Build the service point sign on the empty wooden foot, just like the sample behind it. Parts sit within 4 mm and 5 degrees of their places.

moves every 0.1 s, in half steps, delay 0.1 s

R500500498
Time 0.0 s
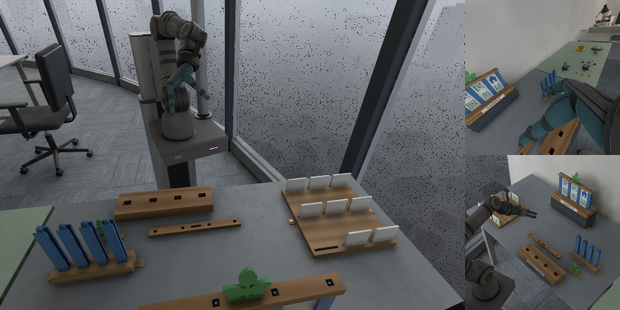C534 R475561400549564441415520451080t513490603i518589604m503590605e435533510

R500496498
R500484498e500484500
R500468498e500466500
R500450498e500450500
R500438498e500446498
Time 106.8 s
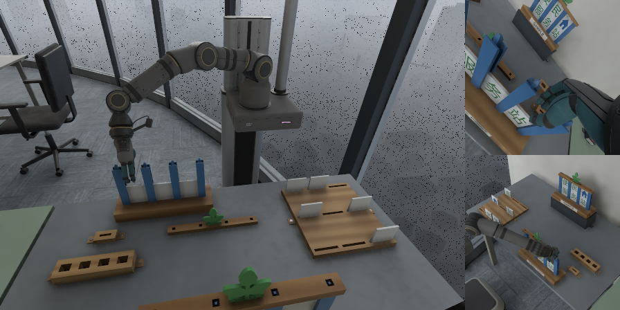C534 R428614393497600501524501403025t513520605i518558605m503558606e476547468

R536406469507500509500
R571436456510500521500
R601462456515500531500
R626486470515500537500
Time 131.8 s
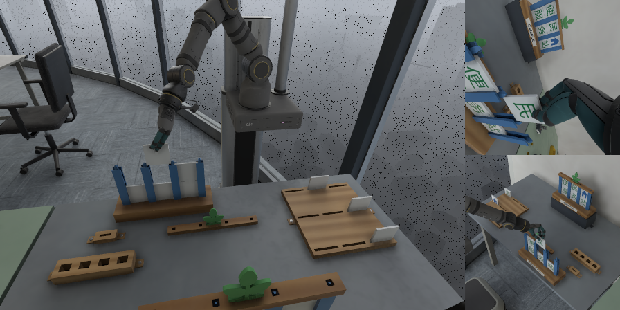C534 R449593397451586483517490402001t513530604i518543606m503545605e492511489

hold
hold
hold
R500506498
R500516498
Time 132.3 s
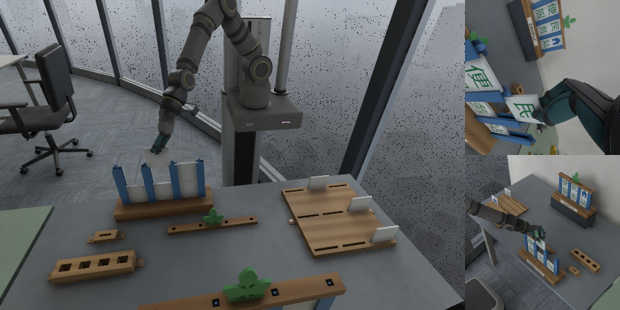C534 R449595397451586483517490402001t513530604i518543606m503545605e492512489

R498534498500500498500
R498552500
R496568500
R498572500
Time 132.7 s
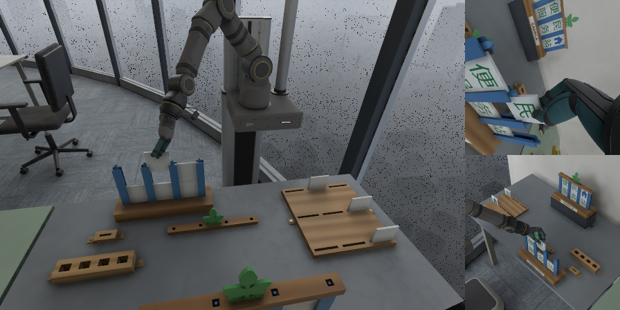C534 R449600397452586483517490402001t513530604i518543606m503545605e489514487

R500560498
R500542500
R500522498
hold
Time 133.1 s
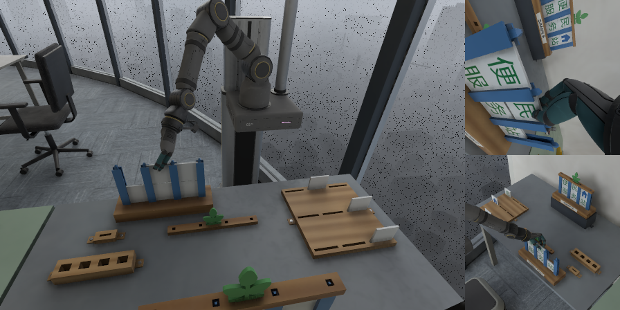C534 R449611397452586483517490402001t513530604i518543606m503545605e485519484

R500504500
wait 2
R500502500t501505498i499495498m500498499
R502500500t501500500i500499500m500499500
Rt500499500i500501500m500501500
R502498500t500499500i500502500m500502500
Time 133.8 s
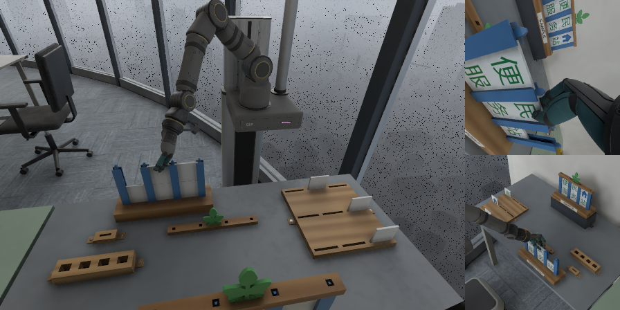C534 R449612397452586483517490402002t512529604i518543606m503545605e484519484

R504492502t500498500i500502500m500503500
R510482501t500498500i500507501m500504500
R524460496504500498500t501492500i500515500m500510500
R539440487508500495500t501487500i500521499m500513500
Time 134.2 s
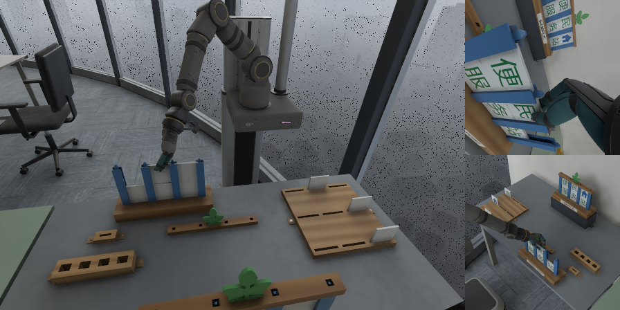C534 R450611397452586483517490402007t512526604i518543606m503548605e485518484

R560428469513500493500t501490500i500516499m500511500
R581428455519500488500t500496500i500508499
R604438451523500486500t500501500i500501500
R621452458525500486500
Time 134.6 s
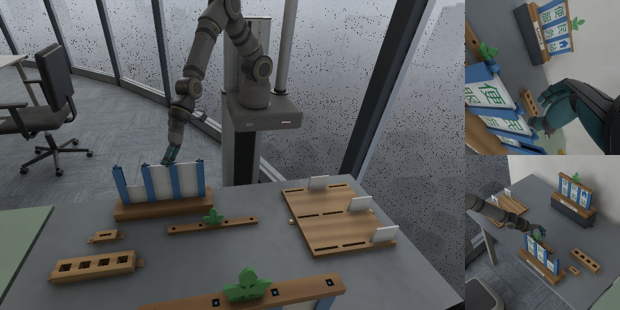C534 R459600393455589489517496401033t513516604i518562606m503560605e497511481

R630470469523498488500
R634484475519498490500
R639498482515498491500
R639506486513500493500
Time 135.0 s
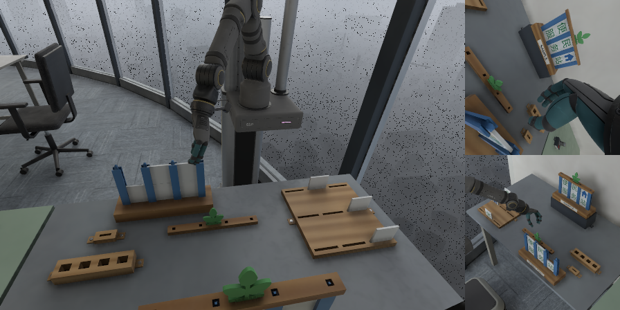C534 R480594388462593501517508402031t513517604i518561606m503561605e514508476

R640514492510498497500
R640518496
R641522500502498502500
R641522500498500504500
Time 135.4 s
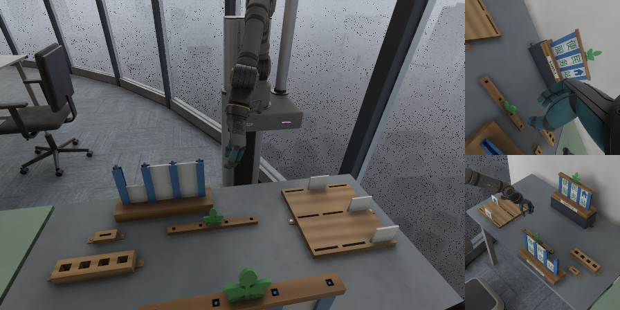C534 R504596386464593507518514403031t513517604i518561606m503561605e525507474

R639526503497498506500
R639528505495498506500
R639532507493498507500
R639532509491500509500
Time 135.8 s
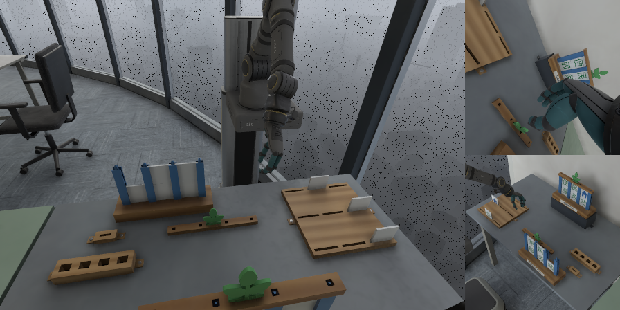C534 R528600387461592505519513403031t513517604i518561606m503561605e538508474

R639534509489498511500
R637534511489498511500
R635538511489498509500
R635540511489500509500
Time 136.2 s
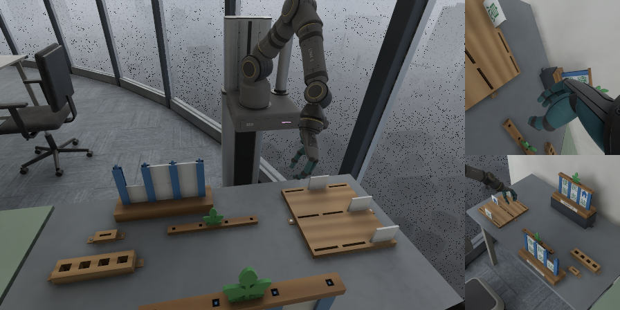C534 R552606388456590500519509402031t513517604i518561606m503561605e556514476

R634542513489500509500
R634542513491500509500
R632544513491498509500
R630546513493498509500
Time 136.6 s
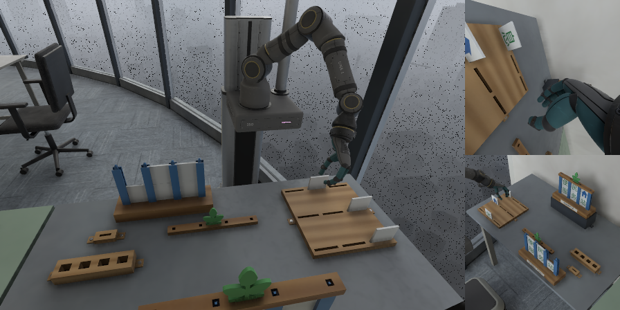C534 R576613391451587494518503402031t513517604i518561606m503561605e571524479

R630548513495498506500
R628550514496500504500
R619552512498500502500
R605554511498500502500
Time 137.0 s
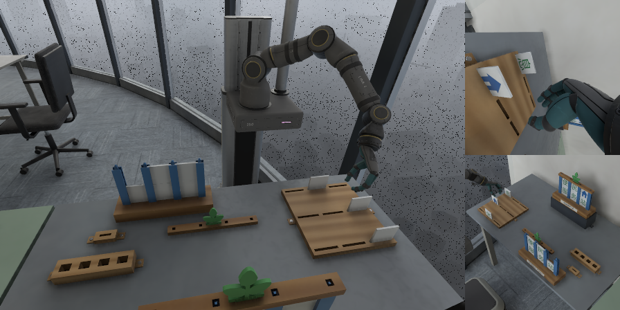C534 R599621393447584490519501402031t513517604i518561606m503561605e581539479

R573548508
R541538505
R512522501
R500512500
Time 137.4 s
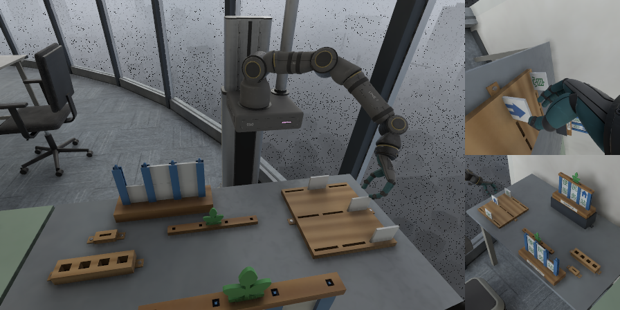C534 R613630395445583490518500402031t513517604i518561606m503561605e584553477

R498504498
hold
R498500498
hold
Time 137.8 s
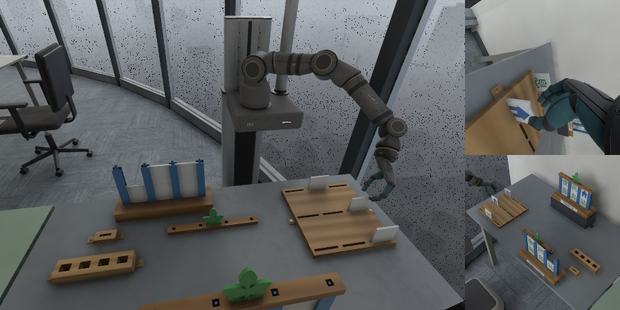C534 R614631395446583490519500402031t513517604i518561606m503561605e584555476

hold
hold
hold
R496498500
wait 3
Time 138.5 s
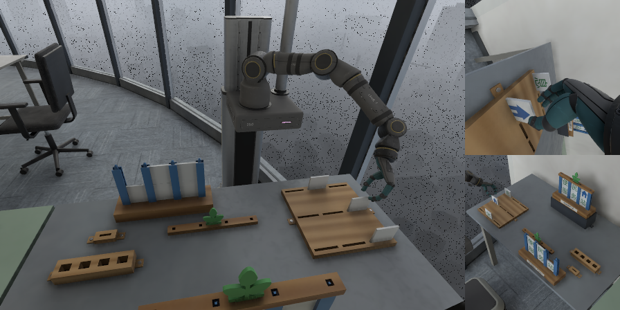C534 R613631395446583490519500402031t513517604i518561606m503561605e584554476

R494502499t500503500i500496500m500498500
R490508497t500505500i500494500m500495500
R484518495t500505500i500494500
R478526496t500504500i500494500m500495500
R478526496t500504500i500494500m500495500
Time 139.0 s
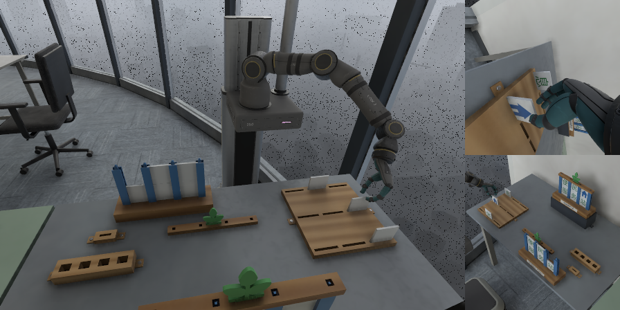C534 R612633394446583490519500402021t513522604i518556606m503556605e584554476

R482520497t500504500i500494500m500495500
Rt500504500i500494500m500495500
Rt500504500i500493500m500495500
Rt500504500i500493499m500495500
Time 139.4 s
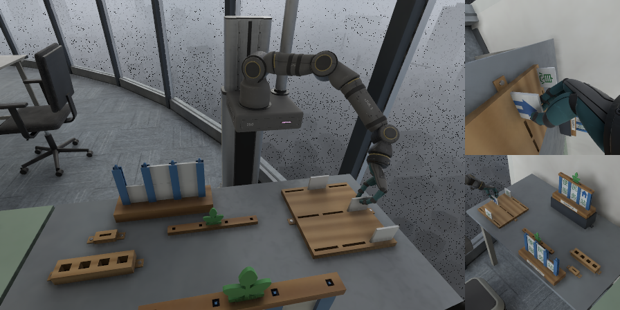C534 R609637394446583490519500402011t513526604i518549606m503551605e584555476

Rt500504500i500494499m500495500
Rt500504500m500495500
Rt499500500i500499500m500495500
Rt500504499i500497499m500500499
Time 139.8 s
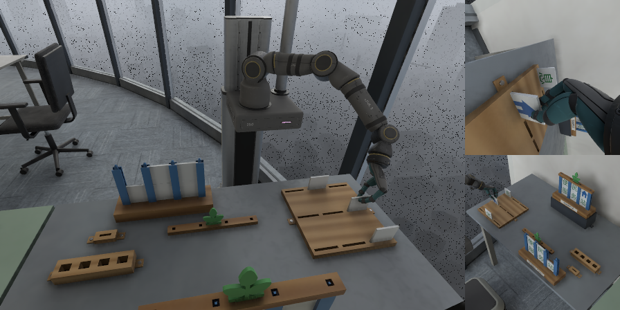C534 R609637394446583490519500402003t513528605i518545606m503545605e584555476

Rt500508498i499494498m501500499
Rt501513496i499492497m501499499
Rt501511496m500498499
R498490500t501511496i499490496m500496498
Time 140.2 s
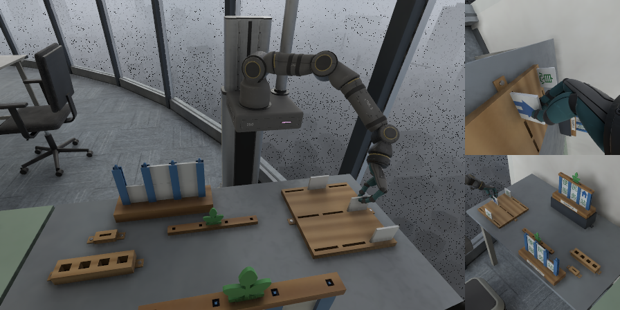C534 R609637394446583490519500402002t513530605i518544606m504545605e584555476

R496480498
R484462497m500497499
R464450497
R429442496
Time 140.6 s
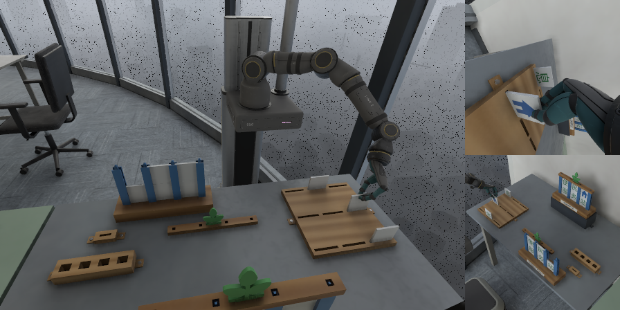C534 R608633394446583490519500402001t513530604i517544606m503545605e584553477

R399444494
R375450492
R367454493502500502500
R363458493
